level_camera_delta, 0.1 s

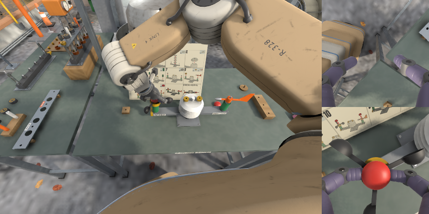R -23 451 374, 22 90 39, 88 -1 -47, 28, tips 0 -22 128, 0 23 128. L -490 346 61, 0 100 0, -67 0 74, 56, tips 0 37 146, 0 -36 146. Base. Camera 598, 0 81 59, 100 0 0

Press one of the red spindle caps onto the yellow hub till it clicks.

R499501500500500500485t500521488i500467480 L500500500500500500501t500501500i500500500 B500500500
